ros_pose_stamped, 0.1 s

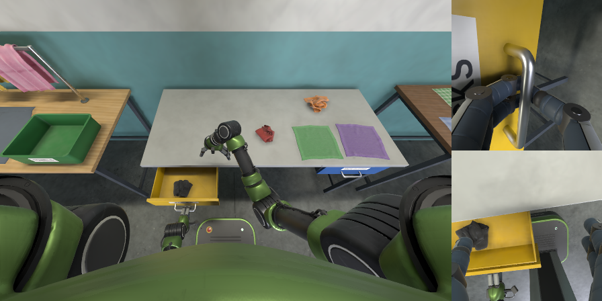R 476 57 928, 0 0 -100, -6 -100 0, 126, tips 0 -75 145, 12 74 147, -12 74 146. L 245 225 679, 77 0 -64, -64 0 -77, 0, tips 0 1 143, 12 0 143, -12 -1 143. Base. Head 0 60. Camera 98 1 1637, 50 0 -87, 0 -100 0
right_pose: {position: {x: 0.4758, y: 0.0566, z: 0.9281}, orientation: {x: -1.000, y: 0.031, z: 0.001, w: 0.001}}
right_gripper: {position: 0.1261}
right_thumb: {thumb_x: 0.0000, thumb_y: -0.0751, thumb_z: 0.1454}
right_index: {index_x: 0.0115, index_y: 0.0741, index_z: 0.1466}
right_middle: {middle_x: -0.0115, middle_y: 0.0741, middle_z: 0.1465}
left_pose: {position: {x: 0.2449, y: 0.2253, z: 0.6787}, orientation: {x: -0.643, y: 0.639, z: -0.299, w: 0.299}}
left_gripper: {position: 0.0000}
left_thumb: {thumb_x: 0.0000, thumb_y: 0.0012, thumb_z: 0.1427}
left_index: {index_x: 0.0115, index_y: -0.0005, index_z: 0.1434}
left_middle: {middle_x: -0.0115, middle_y: -0.0007, middle_z: 0.1432}
base: {forward: 0.0000, left: 0.0000, turn_left: 0.000}
head: {pan: -0.001, tilt: 1.047}

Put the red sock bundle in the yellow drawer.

right_pose: {position: {x: 0.5098, y: 0.0032, z: 0.9384}, orientation: {x: -1.000, y: 0.026, z: -0.003, w: 0.001}}
right_gripper: {position: 0.1256}
right_thumb: {thumb_x: 0.0000, thumb_y: -0.0750, thumb_z: 0.1454}
right_index: {index_x: 0.0115, index_y: 0.0740, index_z: 0.1467}
right_middle: {middle_x: -0.0115, middle_y: 0.0740, middle_z: 0.1466}
left_pose: {position: {x: 0.2442, y: 0.2254, z: 0.6801}, orientation: {x: -0.643, y: 0.639, z: -0.298, w: 0.299}}
left_thumb: {thumb_x: 0.0000, thumb_y: -0.0252, thumb_z: 0.1235}
left_index: {index_x: 0.0115, index_y: 0.0172, index_z: 0.1326}
left_middle: {middle_x: -0.0115, middle_y: 0.0167, middle_z: 0.1334}
base: {forward: 0.0001, left: 0.0000, turn_left: 0.000}
